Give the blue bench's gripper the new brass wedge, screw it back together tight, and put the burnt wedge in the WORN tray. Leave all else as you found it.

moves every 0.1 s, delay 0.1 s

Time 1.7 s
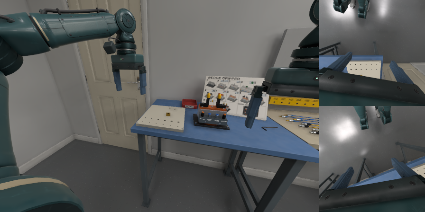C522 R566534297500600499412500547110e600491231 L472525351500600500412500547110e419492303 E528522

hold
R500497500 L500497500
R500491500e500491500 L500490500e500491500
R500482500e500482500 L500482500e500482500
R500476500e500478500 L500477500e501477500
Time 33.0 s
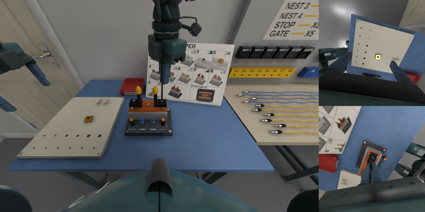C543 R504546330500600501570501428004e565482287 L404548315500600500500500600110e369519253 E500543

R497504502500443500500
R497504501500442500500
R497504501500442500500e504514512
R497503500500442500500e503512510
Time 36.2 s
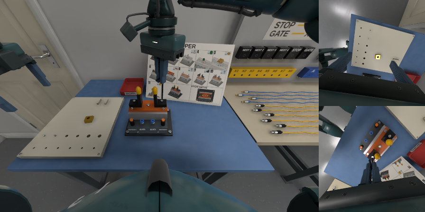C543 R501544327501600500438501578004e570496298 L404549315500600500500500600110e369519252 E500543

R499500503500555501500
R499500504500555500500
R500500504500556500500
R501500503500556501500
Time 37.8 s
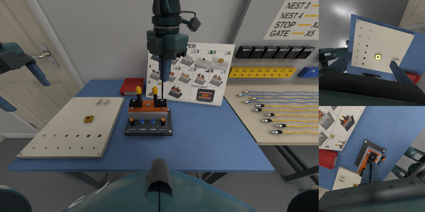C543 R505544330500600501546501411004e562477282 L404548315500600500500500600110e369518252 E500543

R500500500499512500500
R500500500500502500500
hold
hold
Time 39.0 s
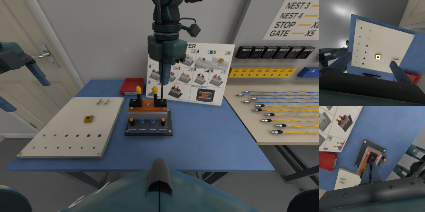C543 R504547330500600500576500435004e566483288 L404548314500600500500500600110e369518252 E500543

R497501502500441500500
R496501501500441500500
R496501500500440500500e503513511
R497501499500440500500
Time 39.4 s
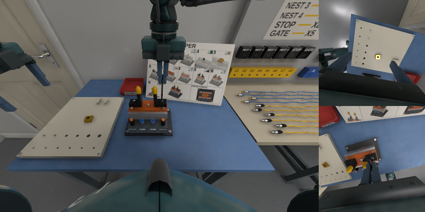C543 R502547331500600499599500517004e568489294 L404548315500600500500500600110e369518252 E500543

R497501498500440500500
R498501497500441500500
R498501496500441500500
R499501496500440500500e502511507
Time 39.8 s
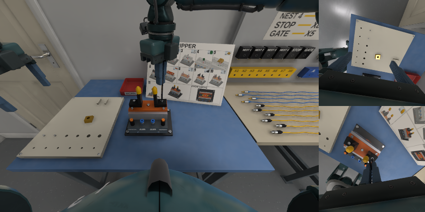C543 R501547330500600500549500587004e569496298 L404548314500600500500500600110e369518252 E500543

R500501496499440500500
R501500496499441499500
R502500496500441499500
R503500496500441500500
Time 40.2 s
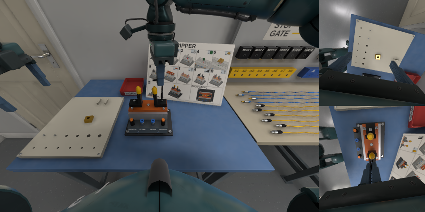C543 R501547328501600500462501593004e570501301 L404548314500600500500500600110e369518252 E500543

R504500497500441500500e504510505
R504500498500441499500e503509504
R504500499500441499500e502510504
R504500500500441499500e502510504
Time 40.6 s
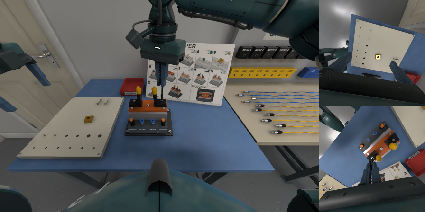C543 R502547327500600501404500529004e572506303 L404548315500600500500500600110e369519252 E500543

R504500500500441499500
R504500501500441499500
R504500502500441499500
R503499502500449499500
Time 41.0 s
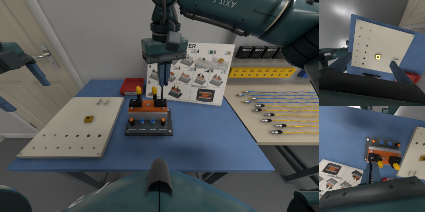C543 R504547327500600501417500444004e573511305 L404548315500600500500500600110e369518252 E500543

R501494500500489499500e499494498
R499489498500531499500e498475490
R498490497500551499500e498474489
R496496498500555500500e498483492
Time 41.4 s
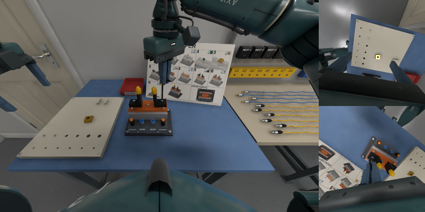C543 R504544327501600501416501446004e572505303 L404548315500600500500500600110e369518252 E500543

R496500500500556501500e498488494
R496500500500555501500e497488494
R496500501500555501500
R496500501500555500500
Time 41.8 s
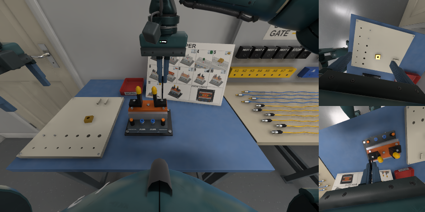C543 R502543327501600500403501525004e571499300 L404548314500600500500500600110e369518252 E500543

R497500502500555500500
R498500503500555501500e496488493
R498500503500555501500
R498500503500556500500
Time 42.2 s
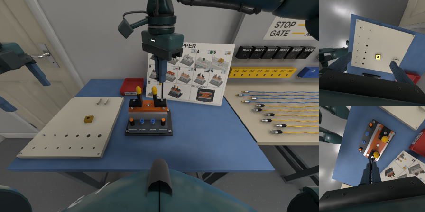C543 R501543328500600499454501589004e569494298 L404548314500600500500500600110e369518252 E500543

R499500503500556500500
R500500504500555500500
R501500504500555501500
R502500503500555501500
